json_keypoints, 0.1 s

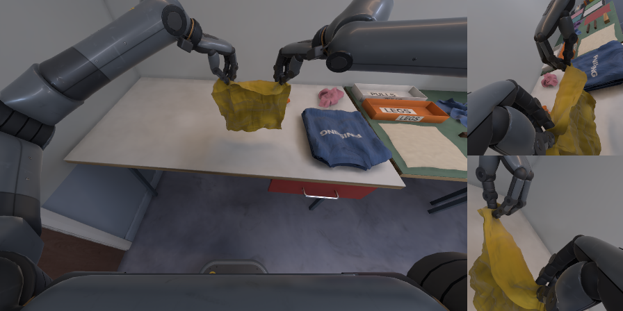R 617 -150 1113, 18 10 -98, 84 50 21, 0, tips 17 46 121, 24 58 125, 6 58 124, -13 52 121. L 626 23 1115, 10 -17 -98, -49 85 -20, 0, tips 18 -44 120, 25 -59 125, 6 -57 124, -13 -52 121. Base. Head 0 52. Camera 126 0 1358, 62 0 -78, 0 -100 0
{"right": {"points": [594.9, -162.4, 1230.2, 608.6, -155.1, 1110.8, 625.4, -145.2, 1115.0], "thumb": [17.1, 46.2, 120.5], "index": [24.5, 57.9, 124.7], "middle": [5.6, 57.7, 124.0], "ring": [-13.0, 52.1, 121.0]}, "left": {"points": [614.2, 43.5, 1232.2, 620.9, 31.2, 1112.6, 630.7, 14.2, 1116.6], "thumb": [17.9, -44.1, 120.4], "index": [24.6, -59.1, 124.8], "middle": [5.6, -57.2, 124.3], "ring": [-13.0, -52.1, 121.4]}, "base": [0.0, 0.0, 0.000], "head": [0.002, 0.901]}

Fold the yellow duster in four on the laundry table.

{"right": {"points": [588.9, -161.7, 1242.4, 602.6, -154.3, 1123.0, 619.6, -144.6, 1127.2], "thumb": [22.2, 73.3, 104.5], "index": [22.5, 35.8, 114.5], "middle": [5.6, 46.8, 118.9], "ring": [-13.2, 52.5, 121.0]}, "left": {"points": [612.5, 45.5, 1243.6, 619.3, 32.3, 1124.1, 628.9, 15.2, 1128.2], "thumb": [21.9, -70.5, 106.0], "index": [22.6, -36.4, 114.7], "middle": [5.6, -47.0, 119.8], "ring": [-13.1, -51.9, 121.3]}, "head": [0.004, 0.900]}
